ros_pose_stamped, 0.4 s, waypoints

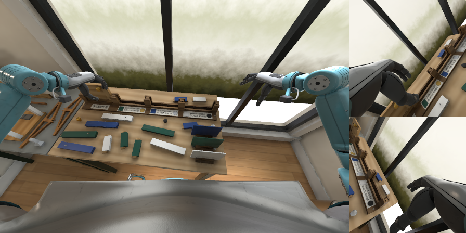R 485 -342 302, 19 8 -98, 91 37 21, 96, tips 15 -12 123, 24 105 124, 6 106 125. L 488 338 302, 19 -8 -98, -91 37 -21, 48, tips 15 -15 124, 24 -78 125, 6 -79 126. Base. Head 0 56. Camera 103 0 678, 56 0 -83, 0 -100 0
right_pose: {position: {x: 0.4854, y: -0.3425, z: 0.3022}, orientation: {x: 0.557, y: 0.824, z: 0.086, w: 0.058}}
right_gripper: {position: 0.0960}
right_thumb: {thumb_x: 0.0151, thumb_y: -0.0120, thumb_z: 0.1231}
right_index: {index_x: 0.0240, index_y: 0.1054, index_z: 0.1243}
right_middle: {middle_x: 0.0061, middle_y: 0.1063, middle_z: 0.1253}
left_pose: {position: {x: 0.4879, y: 0.3376, z: 0.3025}, orientation: {x: -0.555, y: 0.825, z: -0.087, w: 0.058}}
left_gripper: {position: 0.0480}
left_thumb: {thumb_x: 0.0151, thumb_y: -0.0154, thumb_z: 0.1244}
left_index: {index_x: 0.0238, index_y: -0.0780, index_z: 0.1254}
left_middle: {middle_x: 0.0062, middle_y: -0.0788, middle_z: 0.1258}
base: {forward: 0.0000, left: 0.0000, turn_left: 0.000}
head: {pan: 0.000, tilt: 0.978}

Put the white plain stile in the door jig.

right_pose: {position: {x: 0.4854, y: -0.3424, z: 0.2639}, orientation: {x: 0.557, y: 0.824, z: 0.087, w: 0.058}}
right_thumb: {thumb_x: 0.0150, thumb_y: -0.0120, thumb_z: 0.1231}
right_index: {index_x: 0.0232, index_y: 0.1056, index_z: 0.1243}
right_middle: {middle_x: 0.0062, middle_y: 0.1063, middle_z: 0.1253}
left_pose: {position: {x: 0.4871, y: 0.3374, z: 0.2639}, orientation: {x: -0.555, y: 0.825, z: -0.087, w: 0.058}}
left_gripper: {position: 0.0479}
left_thumb: {thumb_x: 0.0153, thumb_y: -0.0155, thumb_z: 0.1246}
left_index: {index_x: 0.0238, index_y: -0.0782, index_z: 0.1254}
left_middle: {middle_x: 0.0062, middle_y: -0.0787, middle_z: 0.1258}
